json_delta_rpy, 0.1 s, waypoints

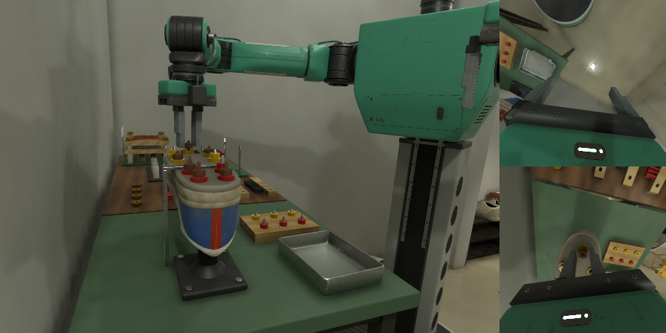R 641 -257 195, 1 0 -100, -100 4 -1, 25. L 473 252 295, -1 0 -100, 0 100 0, 110. Camera 1001 299 286, -68 -70 -21, -72 69 4

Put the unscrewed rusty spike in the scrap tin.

{"right": {"position": {"x": -0.6, "y": 0.2, "z": -0.5}, "rotation": {"roll": 0.4, "pitch": -0.1, "yaw": -7.0}}, "left": {"position": {"x": 0.1, "y": 0.0, "z": 0.1}, "rotation": {"roll": 0.0, "pitch": -0.3, "yaw": 0.0}}}
